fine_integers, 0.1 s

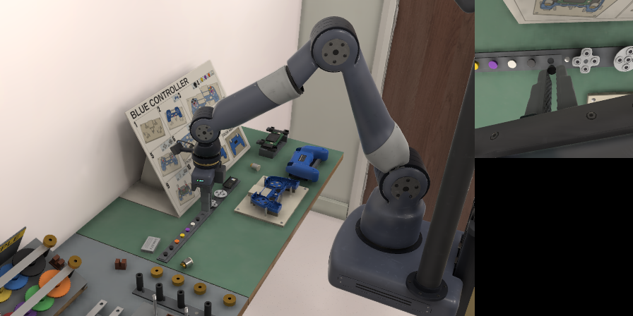R 486 175 40, -1 -1 -100, 25 -97 0, 9. Base. Camera -60 1180 858, 36 -78 -51, -90 -44 4
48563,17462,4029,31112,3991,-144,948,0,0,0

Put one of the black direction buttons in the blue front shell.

46533,15486,6646,31272,2357,-165,664,-7,19,0
